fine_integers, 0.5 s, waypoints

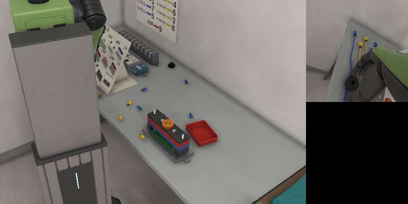R 649 -182 30, -1 0 -100, 100 -7 -1, 47, tips 15 15 124, 23 78 126, 6 78 126, -10 40 66. Base. Camera -1111 125 1085, 72 -34 -60, -41 -91 2
64904,-18184,3020,-22879,-21387,78,4742,1502,1546,12420,2339,7787,12577,589,7788,12573,-986,4017,6625,0,0,0

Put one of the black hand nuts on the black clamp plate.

64914,-18172,1729,-22884,-21388,55,4591,1507,1749,12421,2338,7545,12528,588,7545,12525,-988,4016,6634,1,0,-1
